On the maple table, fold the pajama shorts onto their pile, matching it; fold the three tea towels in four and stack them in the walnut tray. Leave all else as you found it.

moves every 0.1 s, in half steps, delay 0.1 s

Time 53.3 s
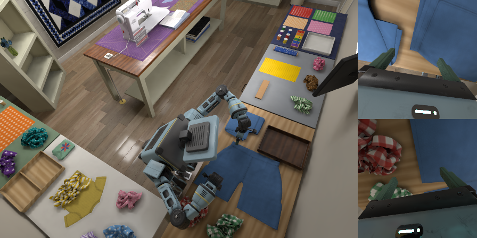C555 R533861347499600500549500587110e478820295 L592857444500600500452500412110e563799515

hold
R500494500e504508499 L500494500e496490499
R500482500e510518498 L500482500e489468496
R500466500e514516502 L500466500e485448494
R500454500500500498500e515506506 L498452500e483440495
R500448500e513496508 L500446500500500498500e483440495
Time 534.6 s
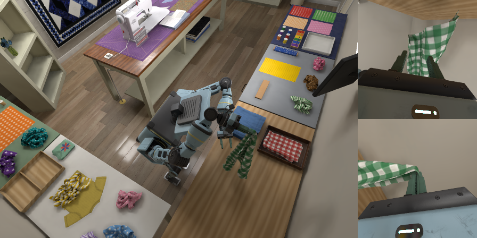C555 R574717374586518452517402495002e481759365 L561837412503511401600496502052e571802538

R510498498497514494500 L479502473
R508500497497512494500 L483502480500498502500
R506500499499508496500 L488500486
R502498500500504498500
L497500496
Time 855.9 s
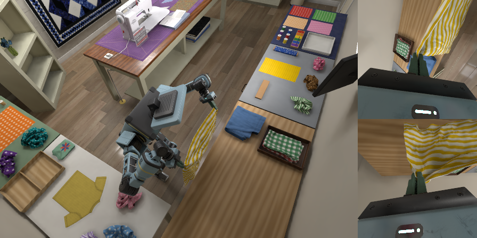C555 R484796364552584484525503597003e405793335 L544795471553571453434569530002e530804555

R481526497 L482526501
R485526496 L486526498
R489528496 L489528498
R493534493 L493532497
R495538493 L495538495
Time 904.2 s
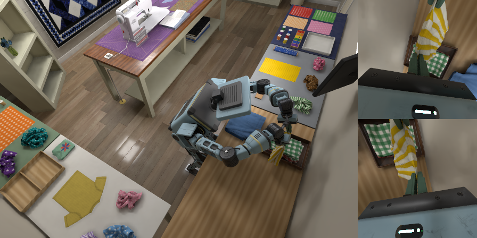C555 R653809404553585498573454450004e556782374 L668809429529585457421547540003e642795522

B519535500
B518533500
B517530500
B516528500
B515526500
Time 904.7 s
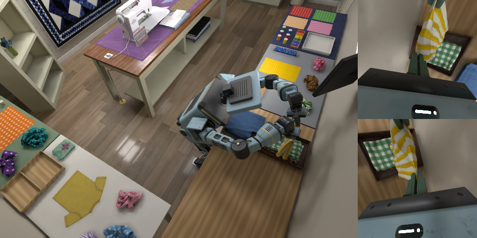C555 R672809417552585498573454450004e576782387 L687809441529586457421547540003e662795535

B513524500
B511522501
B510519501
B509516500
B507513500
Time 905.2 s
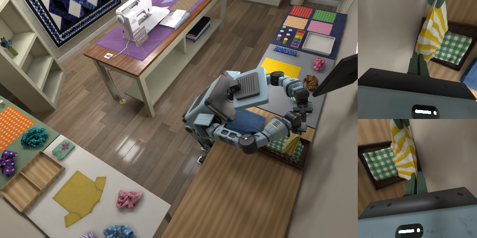C555 R683809424552585498573454450004e587782394 L698809449529585457421547540003e673795542

B505510500
B504507500
hold
hold
hold
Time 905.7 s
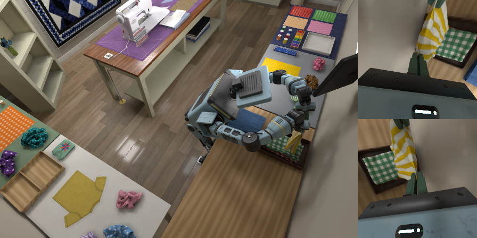C555 R687809427552585498573454450004e590782396 L702809452529585457421547540003e676795544

hold
hold
hold
hold
hold
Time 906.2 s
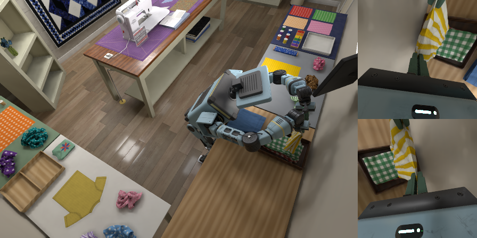C555 R687809427552585498573454450004e590782396 L702809451529586457421547540003e676795544

R500500500 L500500500
hold
hold
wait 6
R503502495 L504504497
R509506491498500498500 L509508493498500498500
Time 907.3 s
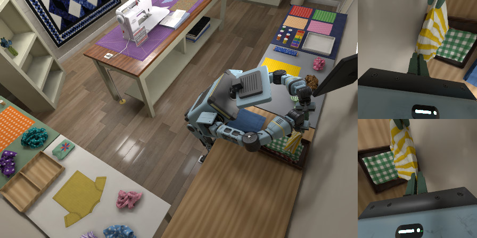C555 R687809426553585498573454450004e590782396 L702809451529586457421547540003e676795544

R516514483497500496500 L516514485497498496500
R523518478497498494500 L521518480497496494500
R528520473495498495500 L525520476495496495500
R530520473495500495500 L526520476495498495500
R530516475495500493500 L529516477495498495500
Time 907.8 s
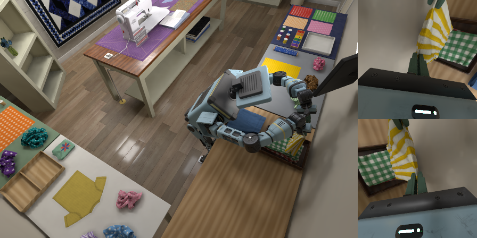C555 R693814421555583496572450452004e592786396 L707814446533583455422551537003e676798541

R529512477495500493500 L527512479497498494500
R529508479495500495500 L527508479497498494500
R531504479497500496500 L529504481497498494500
R533502479497500494500 L533502481495498495500
R533502479497500494500 L533502479495498495500
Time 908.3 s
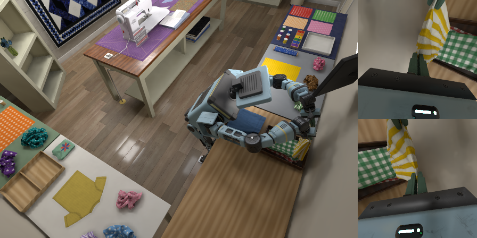C555 R701816415559580493569445454004e596789398 L715816440538580453424555534003e675800535

R533500477497500494500 L533502479497498494500
R535500478497500494500 L533500481497498492500
R531500481497500494500 L530500483497498494500
R526502486497500496500 L526502486497498496500
R518502489497500496500 L518502489497500496500
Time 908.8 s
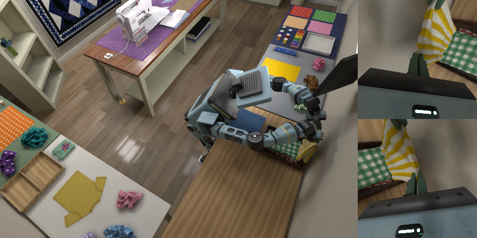C555 R710817410563577491567440456004e601792403 L723816435542577451426560531003e672800528

R511504492 L511504492
R505508495 L504508497
R500514500 L500514500
R498520502 L498520502e506506511
R496522503 L498524502e506508513
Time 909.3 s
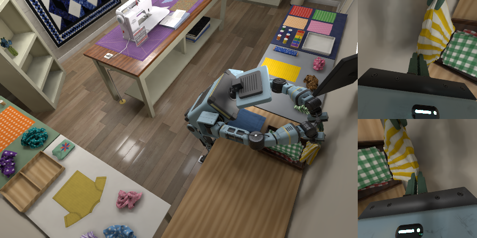C555 R712819408564576491566439457004e601793403 L725819434543576451427561530003e672802528

R496520501 L498520502e506506509
R498516500 L498516502
R500504500 L498504500
R498502500
hold
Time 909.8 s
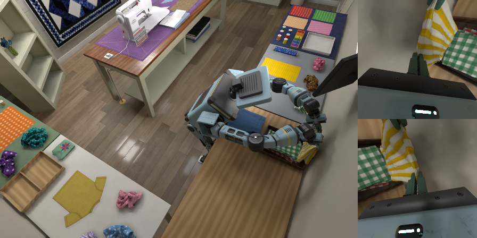C555 R711823409564576491566439456004e601795401 L725823434543576451427561530003e673803530

hold
hold
hold
hold
hold
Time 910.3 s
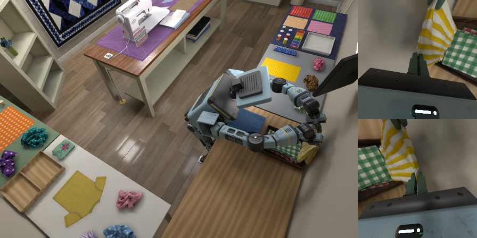C555 R711823409564576491566439456004e601795401 L725823434543576451427561530003e673803530

hold
hold
hold
hold
hold
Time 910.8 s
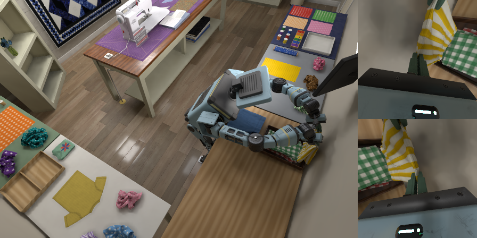C555 R711823409564576491566439456004e601795401 L725823434543576451427561530003e673803530

hold
hold
hold
R496504503 L496504503
R489510506 L491510506502500500500
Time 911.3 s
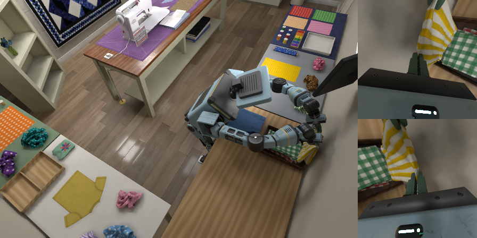C555 R711823409564576491566439457004e601795401 L725823434543576451427561530003e674803530

R481516509502502502500 L483516511502500502500
R476520512503502504500 L478520514503502504500
R472524515503502504500 L474526514503502504500
R472526517503500504500 L472526517503502504500
R470526515503500504500e478498479 L472526515505502503500
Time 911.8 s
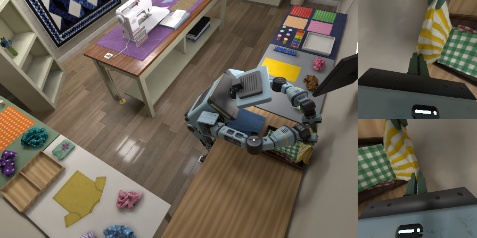C555 R705828412562578491567441455004e597795397 L719828437541578452426559532003e675806535

R468526517503500504500 L472528517
R466528518503500504500 L468530517503502504500
R467532519503500504500 L467532519503502504500
R464532518503502504500 L465532520503502504500
R463534520503500506500 L463534520505502505500
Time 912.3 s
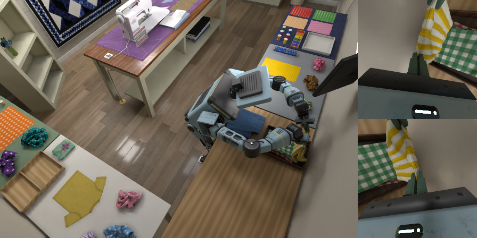C555 R697836417560580493569444453004e592796392 L711836442538580453425556535003e678809541

R463534520503500506500 L463534520
R463534520503500504500 L465534520503502504500
R463532520503500504500 L465534520503502506500e504506524
R465532520503500506500 L467532519e503506522
R466532518 L469530519503500504500
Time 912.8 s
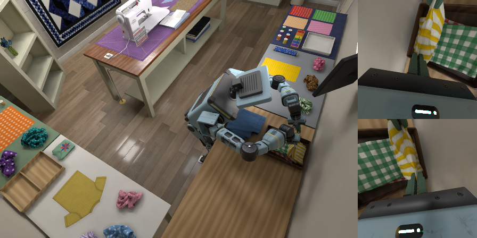C555 R686846423557582495571449452004e588798387 L700846448534582455423552537003e680813549

R466534518503500504500 L468534517505502505500
R468530517503500504500 L468530517
R466532518503500506500 L468532517503502504500
R468530517503500506500e491500493 L469532519503502504500
R468530517503500504500e491500493 L469532519505502505500
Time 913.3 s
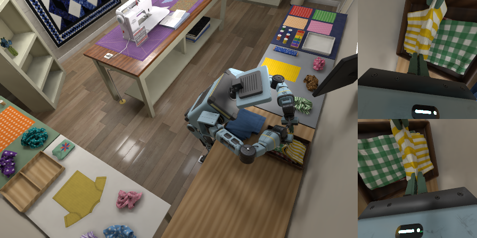C555 R677855427553585497573452451004e585800384 L692855452530585456422548540003e680818553

R468530517503502504500 L470530517
R468530515503502504500 L470530515503500504500
R470532515503500506500 L470532517503502504500
R472530515 L472530517503502506500
R472528515503500504500 L474528516
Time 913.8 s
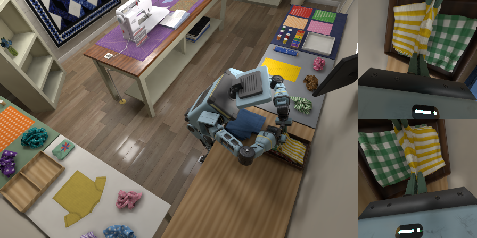C555 R669863432550586499574456449004e584803382 L684863457526587458420544542003e680822556

R472528515503500504500 L474528514505500503500
R472528515503500506500 L472528515505500505500
R474528514503500506500 L472528515503502506500
R472528517503498506500 L472530517503502506500e500508510
R470530517503498506500 L472530517503500506500
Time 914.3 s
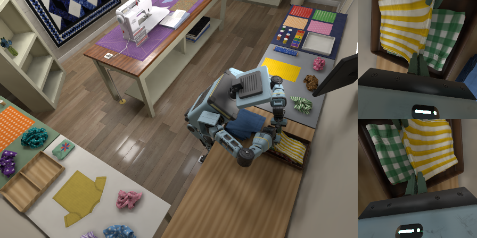C555 R662871436547588501576461448004e583807381 L676871461522589461419539543003e680825558

R472530515503500506500 L472528517503500506500
R474528512503500506500 L472528515505502505500
R476524512 L478524514
R480520511503500504500 L480520511503500504500
R485514508 L485514508
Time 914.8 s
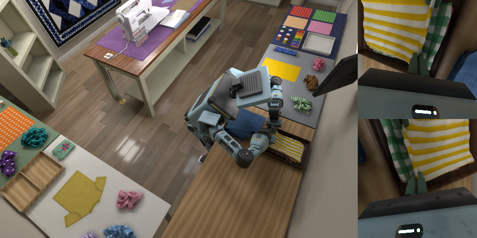C555 R655877439543590503578465448004e582810380 L670877464519591463418535545003e680828559

R492508503500500502500e500496500 L493510505
R496504501 L496506503500500502500
hold
hold
hold
R497506505500500498500 L499504504500500498500
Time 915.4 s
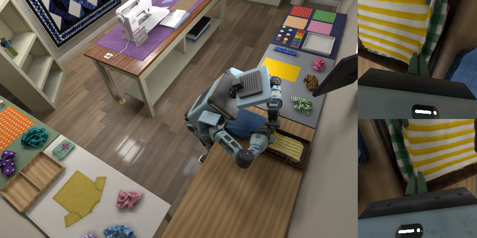C555 R654879440542591504578466448004e582810381 L669879465518591463417534545003e680829560

R495512509499500496500 L497510509497500494500
R495514509497500494500 L496514511497500494500
R495512509497502494504 L495514509497500494510
L497508505499500496505
R500502502500500498512 L498502500500500498510
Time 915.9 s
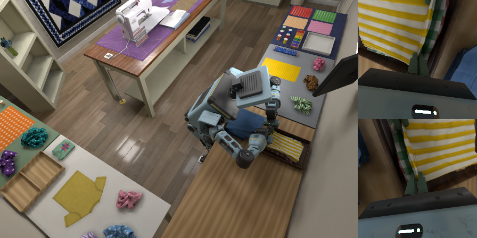C555 R653882442546589502576462448007e583812381 L668882467522590461419538544012e679831562

hold
L500500500
hold
R500498500500500500507 L502500500500500500507
L502498500
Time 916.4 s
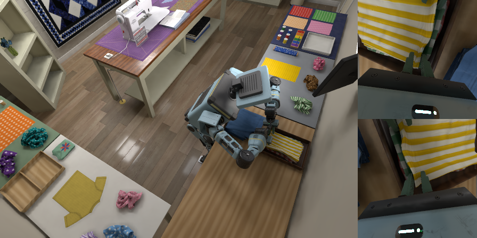C555 R653882442546589502576461448019e583812381 L668882467522589461419539544019e679831562

R500496500 L500496500
R500492500 L498492500
R498486502 L496486503
R494478503 L494476503
R490470504500500500503 L493470505500500500503
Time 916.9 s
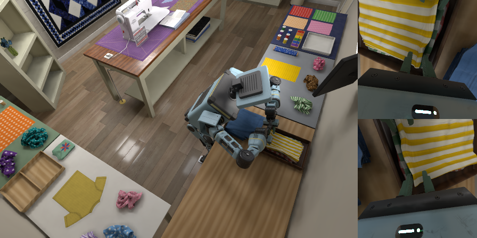C555 R653880442546589502576461448026e583811381 L668880467522589461419539544026e679831562

R488464504 L491464506
R489460506498500500503e496472501 L489460506
R487454508e494464501 L487454506e504468499
R483446509500500502504e490464502 L485446508500500500506e502478500
R481434509e486460500 L482434511e502460502
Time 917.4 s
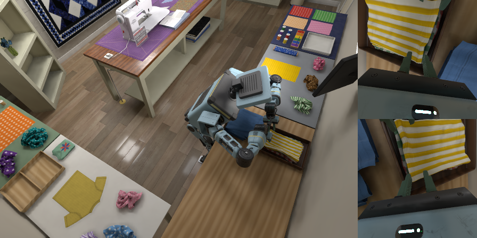C555 R649868444546589501576461448035e581803381 L664868469522589461419539544034e680824563

R480428511500500500503e484458499 L480428511500500502503
R480428511e486458504 L480426511
R481434509e486462504 L481434509
R485450508e488468504 L487450506
R491466506e494484503 L491466506
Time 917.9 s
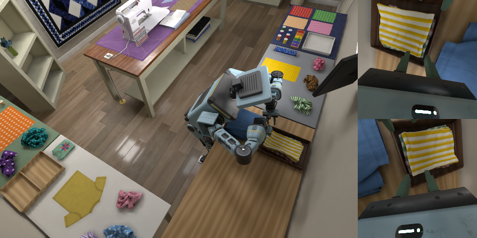C555 R644850447546589501576461448038e577793381 L659850472521589461419539544038e680813562

R496482503e496494499 L496482503
R500496500500500500503e498496500 L498494500500500500503
hold
hold
hold
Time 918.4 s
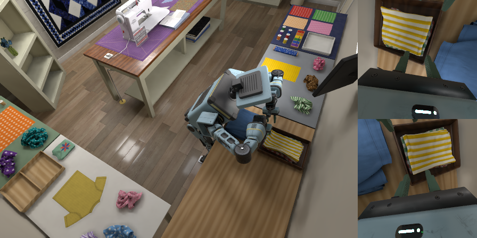C555 R643847448546589501576461448041e577791381 L658847473521589461419539544041e680811562

hold
B497500500
B490500500
B480500500
L496498503 B469500500
B459500500
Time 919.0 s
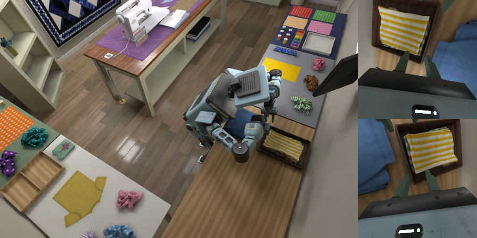C555 R639847450546589502576462448041e573791383 L654847475521590461419538544041e677811564

B450500500
B443500501
B438500501
B435500500
B433500500
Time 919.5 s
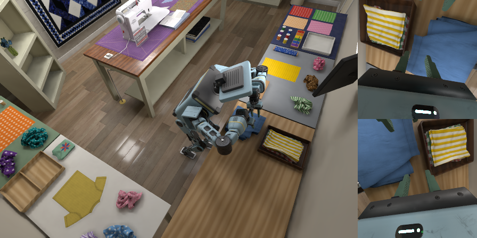C555 R609847466546589502576461448041e543791400 L624847491521589461419539543041e646812581

B433500500
B434500501
B438500501
B443500500
B451500500
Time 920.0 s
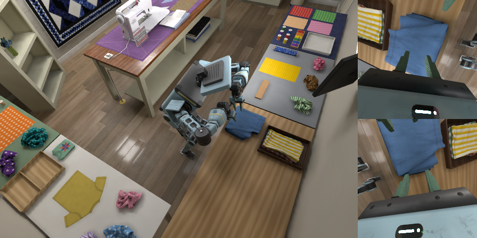C555 R581847482546589502576461449041e518791414 L596847507522589461419539543041e621812595

B459500500
B468500500
B478500500
B489500500
hold
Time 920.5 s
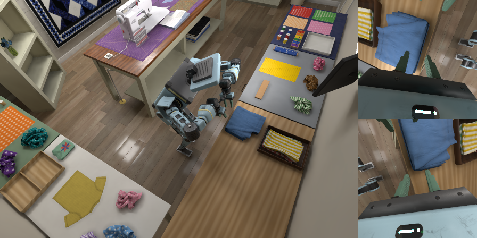C555 R565846490546589501576461449041e500791423 L580846515522589461419539543041e603812605

hold
hold
hold
hold
hold
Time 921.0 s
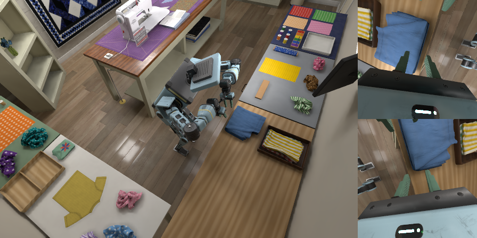C555 R566847490546589502576461448041e499791424 L580847515522589461419539543041e602812605

hold
hold
hold
hold
hold
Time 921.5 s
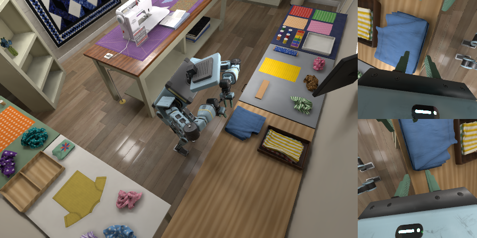C555 R566847490546589502576461448041e499791424 L580847515522589461419539543041e602812605

hold
hold
hold
